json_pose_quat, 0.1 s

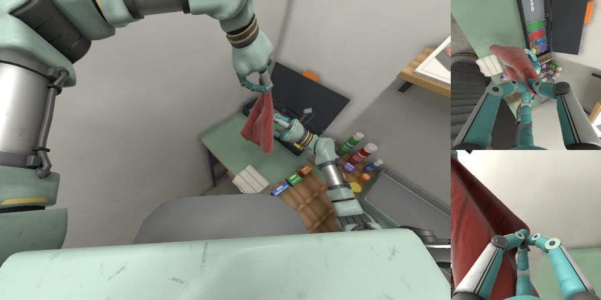R 528 -183 1061, 51 83 23, 55 -11 -83, 0, tips 0 -3 147, -4 7 143, -10 -2 148. L 482 -130 1224, 16 -44 -88, 75 -52 40, 0, tips 0 10 144, 3 -4 142, -7 -4 143. Base. Head -3 56. Camera 97 -6 1492, 55 -3 -83, -5 -100 0
{"right": {"position": [0.528, -0.183, 1.061], "rotation": [0.667, -0.621, 0.000, -0.411], "gripper": 0.000, "thumb": [0.000, -0.003, 0.147], "index": [-0.004, 0.007, 0.143], "middle": [-0.010, -0.002, 0.148]}, "left": {"position": [0.482, -0.130, 1.224], "rotation": [0.242, 0.872, 0.426, -0.024], "gripper": 0.000, "thumb": [0.000, 0.010, 0.144], "index": [0.003, -0.004, 0.142], "middle": [-0.007, -0.004, 0.143]}, "base": [0.000, 0.000, 0.000], "head": [-0.053, 0.979]}

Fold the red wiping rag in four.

{"right": {"position": [0.528, -0.186, 1.057], "rotation": [0.646, -0.645, -0.036, -0.405], "gripper": 0.043, "thumb": [0.000, 0.026, 0.126], "index": [-0.026, -0.015, 0.118], "middle": [0.029, -0.016, 0.115]}, "left": {"position": [0.477, -0.125, 1.214], "rotation": [0.240, 0.856, 0.457, -0.019], "gripper": 0.019, "thumb": [0.000, -0.011, 0.130], "index": [-0.018, 0.011, 0.121], "middle": [0.018, 0.010, 0.122]}}
